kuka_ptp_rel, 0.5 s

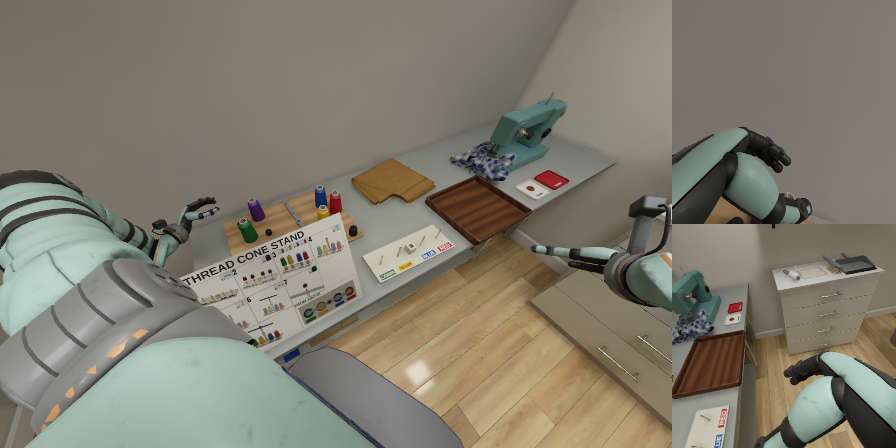R joints 78 72 -72 132 -156 91 -43, 470 -167 340, 45 59 -67, 49 -79 -36, 81, tips 13 -10 103, 18 89 104, 3 90 105. L joints 13 94 -91 81 -51 -87 -52, 301 650 196, 91 -41 -4, -41 -91 8, 41, tips 13 -14 104, 18 -67 105, 4 -69 105. Torso joints 335. Base. Head 32 47. Camera 82 45 683, 55 36 -76, 53 -85 -2

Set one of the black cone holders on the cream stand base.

R: PTP_REL {A1 0.06, A2 -0.11, A3 -0.04, A4 -0.05, A5 -0.03, A6 0.08, A7 -0.01}
L: PTP_REL {A1 7.31, A2 -9.62, A3 -3.73, A4 -6.02, A5 12.89, A6 22.90, A7 -33.88}
L: GRIP(47.4)
L: SET_thumb({thumb_x 0.0, thumb_y 4.8, thumb_z 0.4})
L: SET_index({index_x 0.0, index_y -2.2, index_z -0.4})
